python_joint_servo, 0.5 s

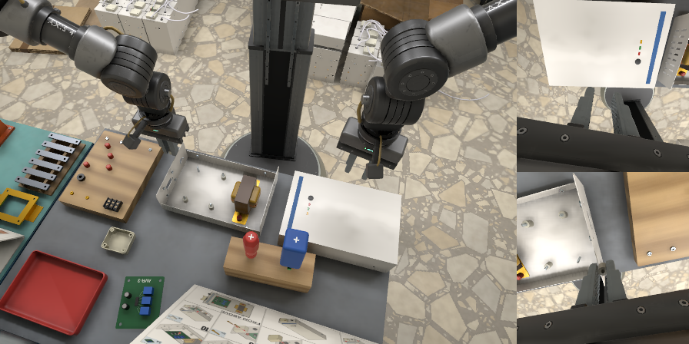R joints 86 33 -117 120 -66 -17 3, 404 -230 102, 0 0 -100, -16 -99 0, 12. L joints 107 25 -127 116 -57 1 -22, 460 206 193, 0 0 -100, -32 -95 0, 26. Torso joints 887. Base. Camera 844 47 794, -50 -6 -86, -13 99 0
right.servo_j([1.499, 0.572, -2.036, 2.086, -1.154, -0.294, 0.052])
right.gripper.move(0.012)
left.servo_j([1.864, 0.437, -2.221, 2.032, -0.989, 0.022, -0.389])
left.gripper.move(0.026)
torso.move(0.887)
base.move(0.000, 0.000, 0.000)

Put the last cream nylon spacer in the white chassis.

right.servo_j([1.371, 0.407, -2.032, 1.936, -1.119, -0.357, 0.075])
right.gripper.move(0.000)
left.servo_j([1.860, 0.436, -2.222, 2.031, -0.988, 0.019, -0.389])
torso.move(0.888)
